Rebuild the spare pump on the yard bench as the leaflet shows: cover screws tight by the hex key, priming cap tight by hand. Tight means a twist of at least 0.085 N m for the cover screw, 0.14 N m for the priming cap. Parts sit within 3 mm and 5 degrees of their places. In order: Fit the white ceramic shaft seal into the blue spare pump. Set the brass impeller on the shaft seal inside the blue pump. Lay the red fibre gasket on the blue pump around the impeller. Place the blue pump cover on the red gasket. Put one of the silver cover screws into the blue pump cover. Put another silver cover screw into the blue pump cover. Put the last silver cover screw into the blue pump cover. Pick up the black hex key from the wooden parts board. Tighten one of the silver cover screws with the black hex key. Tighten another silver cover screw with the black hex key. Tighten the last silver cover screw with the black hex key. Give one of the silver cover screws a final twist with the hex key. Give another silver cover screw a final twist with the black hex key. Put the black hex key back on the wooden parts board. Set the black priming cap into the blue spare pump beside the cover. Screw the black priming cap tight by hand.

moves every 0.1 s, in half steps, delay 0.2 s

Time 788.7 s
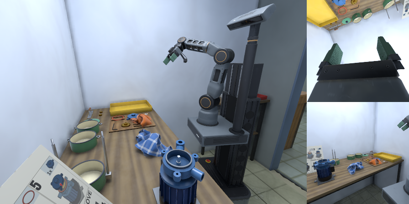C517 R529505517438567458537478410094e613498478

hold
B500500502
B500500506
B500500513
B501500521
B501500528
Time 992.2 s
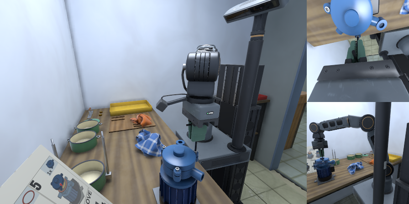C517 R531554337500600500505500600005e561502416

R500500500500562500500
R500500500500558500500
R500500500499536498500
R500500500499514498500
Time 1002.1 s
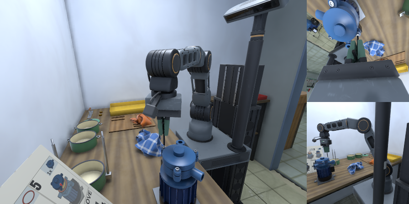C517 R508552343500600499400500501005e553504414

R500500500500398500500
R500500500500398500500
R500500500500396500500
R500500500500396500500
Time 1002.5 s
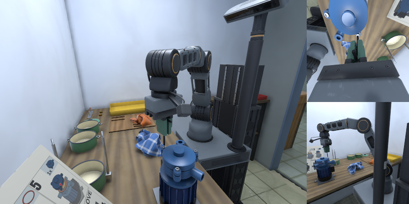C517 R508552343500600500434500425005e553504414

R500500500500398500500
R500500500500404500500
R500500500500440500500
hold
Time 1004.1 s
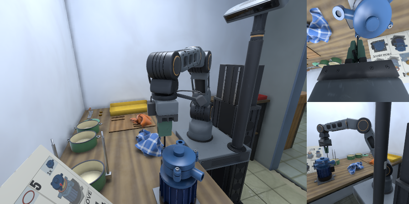C517 R508553343500600500512500401005e553504413

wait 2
R500502500
R500498500
hold
R498498501500502500500
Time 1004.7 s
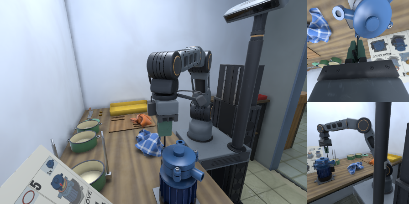C517 R508553343500600500512500401005e554504414

R498504501
R498508501
R500508500
hold
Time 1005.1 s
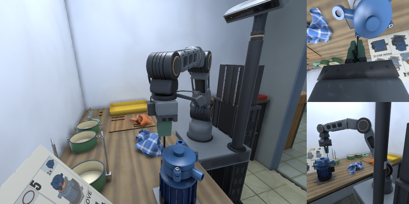C517 R508554343500600500511500401005e553504414

hold
R500500500500540500506
R500500500500580500500
R500500500500596500500
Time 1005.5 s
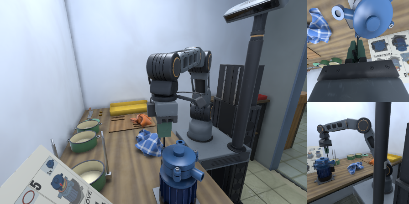C517 R508554343499600500500500400005e553504414

R500500500500596500500
R500500500500598500500
R500500500500596500500
R500500500500596500500
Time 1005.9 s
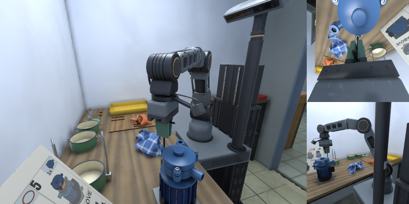C517 R508554343500600500434500425005e553504414

R500500500498596501500
R500500500498596501500
R500500500500598500500
R500500500500596500500
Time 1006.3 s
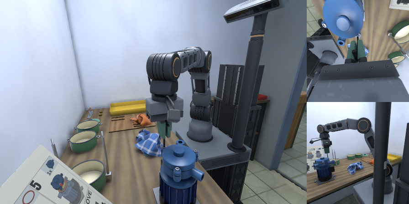C517 R508554343499600500401499487005e554504414

R500500500500594500500
R500500500500584500500
R500500500500570500500
R500500500500564500500
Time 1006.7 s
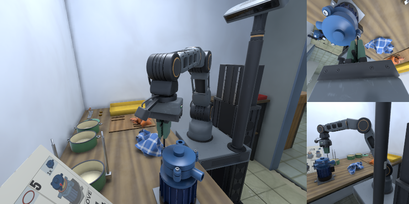C517 R508554343500600500414500552005e553504414

R500500500500558500500
R500500500500536500506
R500500500500516500500
hold
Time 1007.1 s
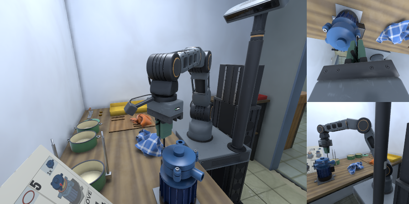C517 R508554343499600500440499580006e553504414

R500500500499502498500
hold
R500500500499502498506
hold
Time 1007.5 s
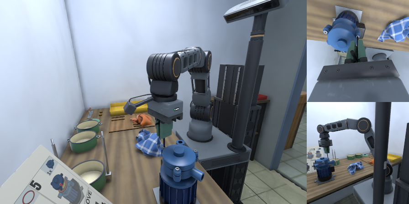C517 R508554343500600500441500581006e553504414

hold
R500500500500476500490
R500500500499454498500
R496500498504464491500
R492500495510486485519
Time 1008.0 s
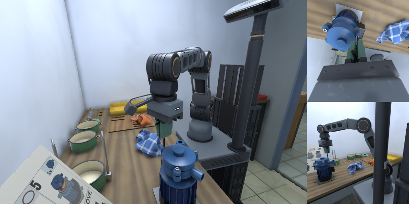C517 R508554343500600500428500570005e553504414

R493502497510498489500
hold
R500500500500500500500
hold
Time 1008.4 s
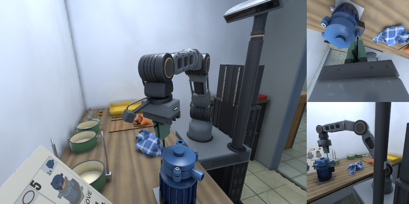C517 R507554342508600506424502565015e550507409

hold
R500500500498502501500
R499498498497516507500
R497496499493528511500
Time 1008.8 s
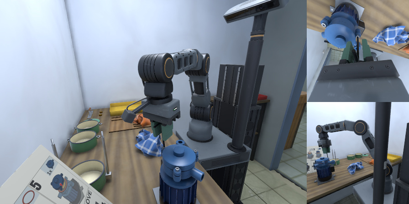C517 R507554342508600505424503565024e550507410

R500494500492534514500
R504494502492536514500
R507496503493534516500
R508496505494534517500
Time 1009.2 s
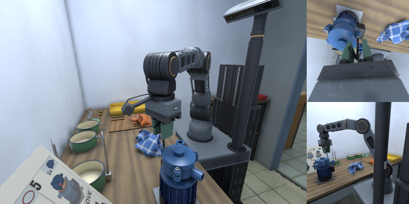C517 R507553342499600499442500581024e553504413

R509496504494534517500
R510498501496534516500
R510498501497534518500
R509500499500534519500
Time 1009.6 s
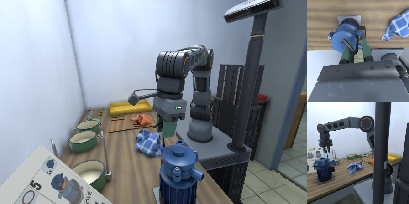C517 R509553343485599497464498593024e558502417

R508500498500534519500
R504500495500534519500
R501500495502534520500
R500498496504534519500
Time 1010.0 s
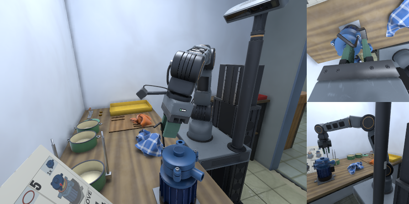C517 R511552342471596502490495599024e560501418

R497500495504532519500
R495498496505532520500
R495498499505532520500
R496498498507532519500
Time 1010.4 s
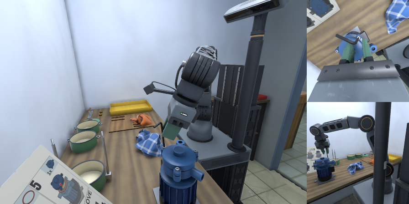C517 R510552341460591514516492598024e560503413

R496498498509532518500
R496500498509534518500
R496498498510532517500
R496498500513532518500
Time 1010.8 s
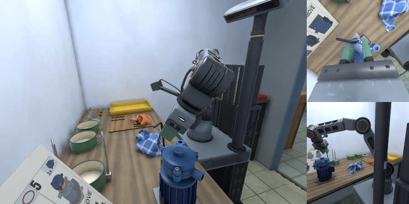C517 R509552341453583529541491591024e559506406

R495500499513532518500
R497498499512530516500
R499498498508518509500
R500500500
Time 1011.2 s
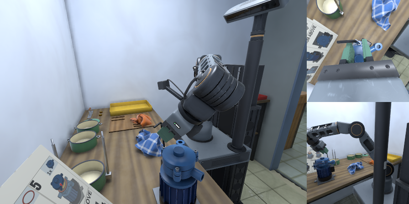C517 R508551341453574548562489578024e557512397

hold
R498500501500500500476
hold
R500500500
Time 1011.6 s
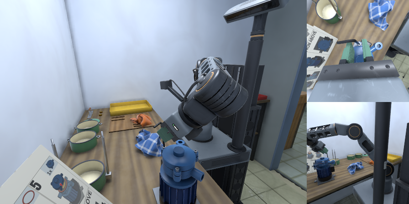C517 R508551340453572550564489576024e557513396

hold
hold
hold
hold
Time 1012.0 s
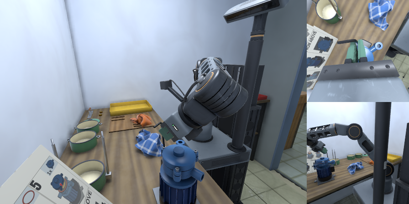C517 R508551340453572550564489576005e557513396

hold
R497486502
R491474505499496498500
R478480522493486492500
R468496540490476487500
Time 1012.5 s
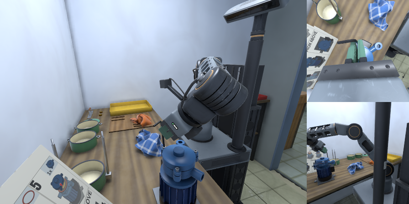C517 R508549341453573550564489576005e557513396

R462504553489472486500
R460510554488470484500
R458514555489468481500
R459514557491468482500
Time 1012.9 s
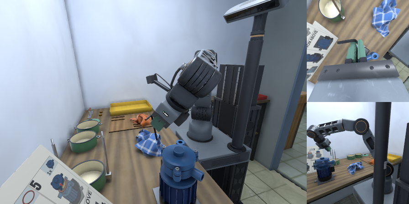C517 R500549351452581534546490588005e558504411

R461516556491468482500
R463516555493468481500
R462516558495468480500
R462518558495468480500
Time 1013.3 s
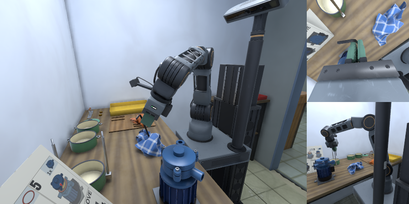C517 R492553363458589518522491597005e559500424

R462518558498470480500
R462520558499470479500
R464520557499468479500
R465520558500468481500
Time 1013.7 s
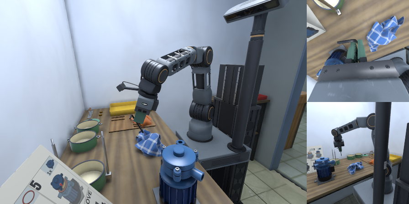C517 R483557376470595507498492600005e559498430

R463520559502468480500
R462522558504468479500
R463522559505468481500
R466522560506468483500
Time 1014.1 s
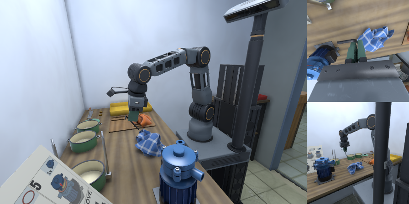C517 R476562388483599502473494596005e554499431

R466522560508468481500
R463524559509468480500
R463524559510468482500
R464524561510468482500
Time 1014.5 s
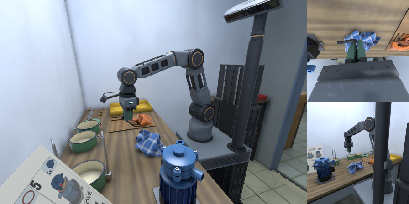C517 R467567403499600505447495585005e546501431

R464524561511468484500
R462524562514468485500
R464524561514470485500
R464526561515470486500
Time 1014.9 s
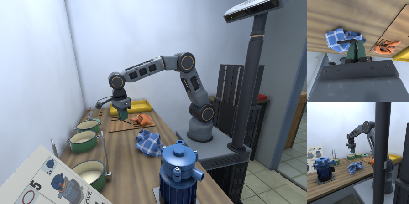C517 R460572414508599513430496571005e536506431

R461528560516468488500
R461528560516468488500
R461528560516468488500
R464526561517468490500
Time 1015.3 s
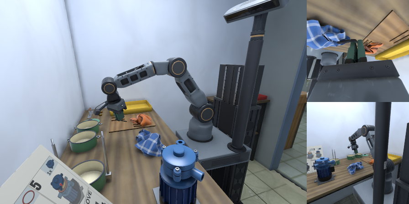C517 R452578428513596527415497553005e526512432

R463528559519468493500
R463530559519468493500
R463532559519468493500
R460534559520468495500
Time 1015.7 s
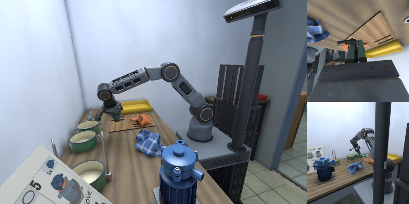C517 R445584441512590542405498531005e519517433

R461536556521468497500
R462540553520468498500
R464544549521468499500
R468546545520468502500
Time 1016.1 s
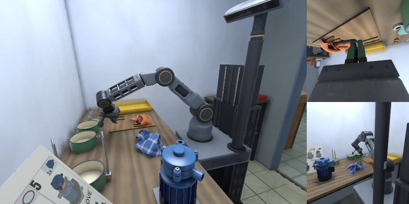C517 R436592453504582557400500507005e513523435

R477548532517472501500
R485542518513478502500
R492534507508488502500
R498524501
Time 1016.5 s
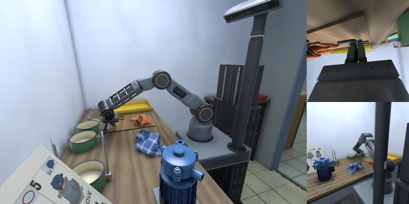C517 R431601461492574566401500487005e510526435

hold
R502504499500500500515
hold
hold
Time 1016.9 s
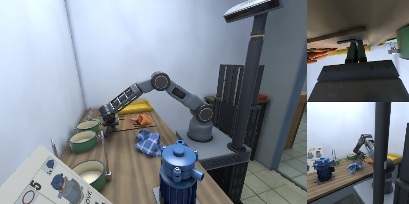C517 R431604461490573567401500485005e509527435

hold
hold
hold
hold
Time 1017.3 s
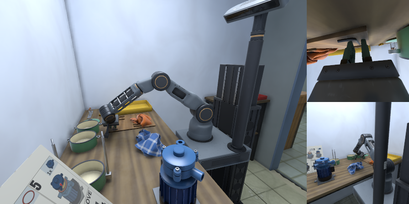C517 R431604461490573567401500485020e509527435

hold
R498480501498502501500
R501462502498506501500
R508460502495516499500
R515474502490528499524
R520484507488534500500
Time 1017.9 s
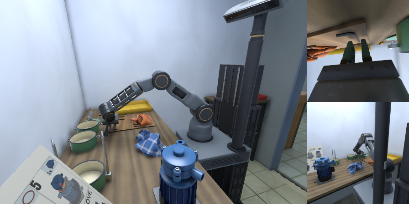C517 R431600461492574567401499489020e511526436

R524488509488534500500
R526490508488534500500
R526492508488536500500
R526492508489536502500
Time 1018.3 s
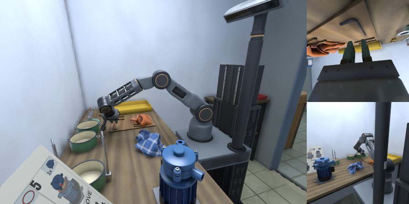C517 R436596462508580560401499513023e511526438

R527494510489534504500
R527494507489534504500
R527496507489534504500
R526496508489534504500
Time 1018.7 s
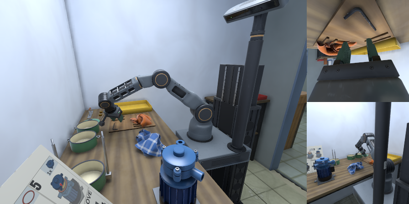C517 R442594464520585549408499538044e511524441

R526496508490534506500
R526498508491534505500
R526498508491534505500
R524498509491534508500
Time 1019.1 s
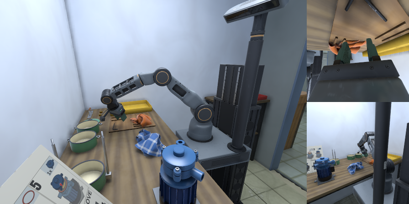C517 R447594465527589536420499560044e514522444

R523498507492534510500
R523498507492534510500
R525498506493534509500
R524498509493534509500
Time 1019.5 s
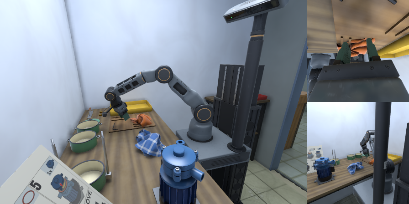C517 R453594467529593523438500579044e517518448

R524500509494534510500
R524500509494534510500
R523500507494534510500
R522502510496534512500
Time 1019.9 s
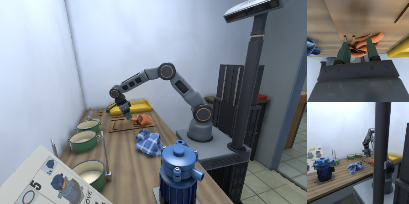C517 R458593469526596512460500592044e522514450

R522502510497534511500
R522500510497534511500
R521502508498534513500
R522502510500534512500
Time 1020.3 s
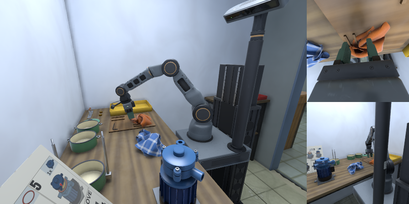C517 R463594471520598503485500599044e528510452

R522504510500534512500
R521506511500534512500
R522506510502534511500
R520508509503534510500
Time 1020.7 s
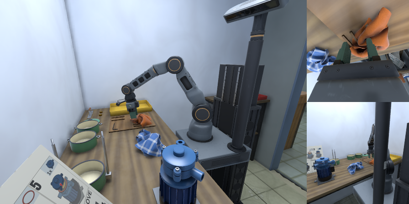C517 R468595473511599498511500599044e535506453

R520510509503534510500
R514516508503530510500
R509520507503524510500
R504516502501514506500
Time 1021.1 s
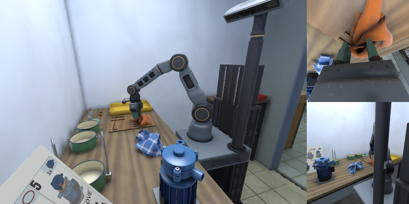C517 R472597475503600499535500594044e539504453

hold
hold
hold
hold
